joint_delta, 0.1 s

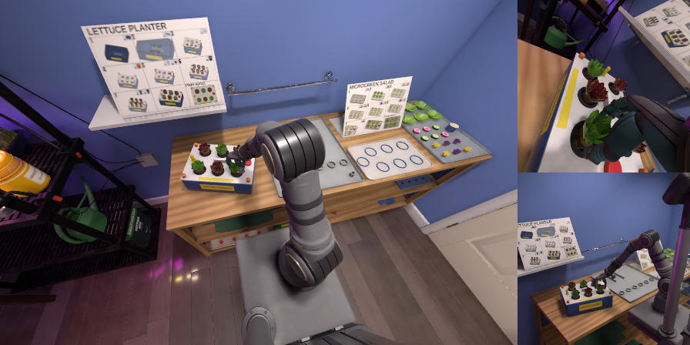R joints -22 24 -14 117 -102 -24 80, 489 136 897, 1 0 -100, 76 65 1, 51, tips 13 8 104, 20 71 105, 5 71 105. Torso joints 554. Base. Head -13 55. Camera 10 143 1516, 56 -13 -82, -23 -97 0

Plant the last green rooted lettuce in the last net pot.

R509512510502531505466486t500501500m500500500 B500500500
